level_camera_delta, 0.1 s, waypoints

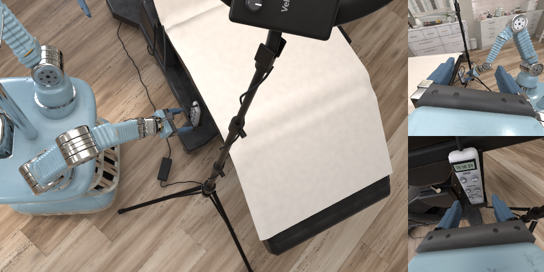R 62 1560 612, 76 53 37, 44 0 -90, 70. L -214 1200 851, 49 13 -86, -85 30 -44, 94. Camera 2181, 8 94 33, 100 -9 0

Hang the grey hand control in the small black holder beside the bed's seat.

R454491477499498500500 L500500500500500500500
